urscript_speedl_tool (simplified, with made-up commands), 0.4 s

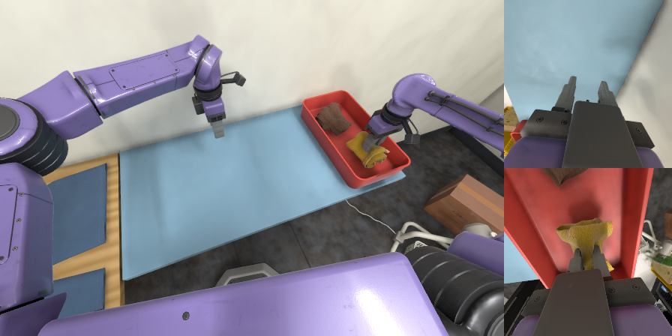R 391 528 417, 1 100 -1, 94 0 35, 22. L -107 458 430, 0 100 0, -34 0 94, 44. Base. Head -10 58. Camera 1381, 0 85 53, 100 0 0

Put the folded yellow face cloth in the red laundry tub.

right: speedl(in_tool([0.000, -0.020, 0.072, 0.00, 0.00, 0.00]), a=5)
right: rq_move(204)
left: speedl(in_tool([0.000, 0.000, 0.000, 0.00, 0.00, 0.00]), a=5)
left: rq_move(136)
set_base([0.000, 0.000, 0.000])
set_head([0.00, 0.00])
